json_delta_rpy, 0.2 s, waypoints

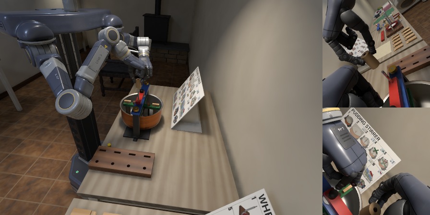R 390 38 329, 0 3 -100, 72 70 2, 19, tips 15 30 124, 24 63 126, 6 64 125, -10 42 58, -21 41 52. L 356 120 271, 15 -19 -97, -61 75 -24, 0, tips 21 -44 80, 17 -48 125, 7 -43 74, -10 -40 66, -22 -39 60. Base. Camera 847 -566 696, -38 73 -57, 86 50 7

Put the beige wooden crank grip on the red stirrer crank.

{"right": {"position": {"x": 0.2, "y": -0.9, "z": -5.5}, "rotation": {"roll": 0.5, "pitch": 0.1, "yaw": 0.0}, "grip": 0.04, "thumb": {"thumb_x": 0.9, "thumb_y": 7.5, "thumb_z": -1.8}, "index": {"index_x": -0.6, "index_y": -4.3, "index_z": -1.3}, "middle": {"middle_x": -0.1, "middle_y": -3.1, "middle_z": -1.0}, "ring": {"ring_x": -0.1, "ring_y": -0.2, "ring_z": 0.5}, "little": {"little_x": 0.4, "little_y": -0.5, "little_z": 0.2}}, "left": {"position": {"x": -0.1, "y": -0.1, "z": -0.4}, "thumb": {"thumb_x": -0.1, "thumb_y": -0.1, "thumb_z": 0.0}, "index": {"index_x": -0.3, "index_y": -0.8, "index_z": 0.6}, "middle": {"middle_x": 0.0, "middle_y": 0.0, "middle_z": -0.1}, "ring": {"ring_x": 0.0, "ring_y": 0.0, "ring_z": -0.1}, "little": {"little_x": -0.1, "little_y": 0.6, "little_z": 0.4}}}
